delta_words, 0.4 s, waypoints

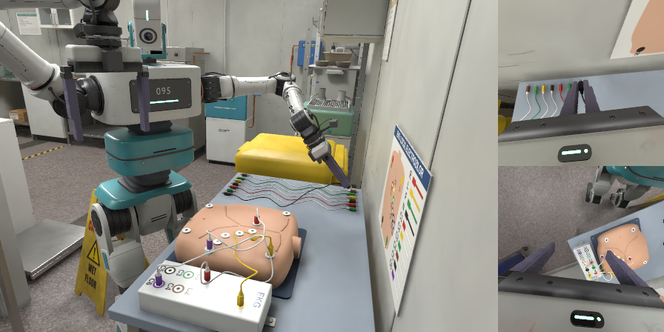R -282 165 663, 0 100 0, 74 0 68, 128. L 343 408 1003, 62 77 -15, -23 0 -97, 14. Base. Camera 538, 1 34 94, 100 -3 0

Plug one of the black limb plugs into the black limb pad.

R right 0 L left 130 up 60 near 30 tipaway 5 ccw 4 tipleft 22 close 13 B500500500
